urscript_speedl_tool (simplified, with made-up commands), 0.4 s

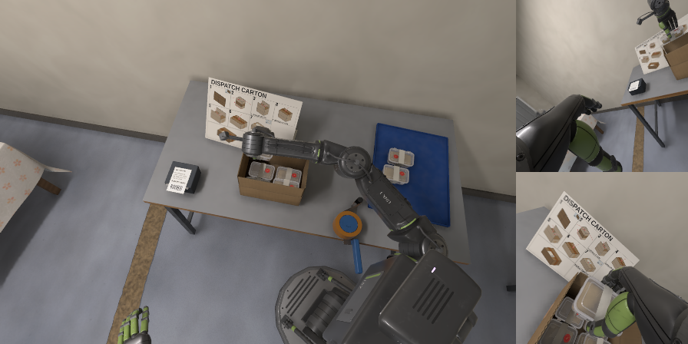R -5 911 542, 0 100 0, 26 0 97, 68, tips 15 4 124, 21 87 126, 4 88 125, -12 89 122, -28 84 110. L -289 855 -60, -16 91 38, 36 42 -84, 96, tips 15 13 123, 21 -105 124, 4 -106 125, -13 -107 122, -28 -104 102. Base. Camera 1977, 0 90 43, 100 0 0

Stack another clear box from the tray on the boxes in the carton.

right: speedl(in_tool([0.000, 0.000, 0.058, 0.00, 0.00, 0.00]), a=5)
right: rq_move(114)
right: set_thumb([0.000, 0.000, 0.000])
right: set_index([0.000, 0.000, 0.000])
right: set_middle([0.000, 0.000, 0.000])
right: set_ring([0.000, 0.000, 0.000])
right: set_little([0.000, 0.000, 0.000])
left: speedl(in_tool([0.001, 0.000, 0.000, 0.00, 0.00, 0.00]), a=5)
left: rq_move(0)
left: set_thumb([0.000, 0.000, 0.000])
left: set_index([0.000, 0.000, 0.000])
left: set_middle([0.000, 0.000, 0.000])
left: set_ring([0.000, 0.000, 0.000])
left: set_little([0.000, 0.000, 0.000])
set_base([0.000, 0.000, 0.000])
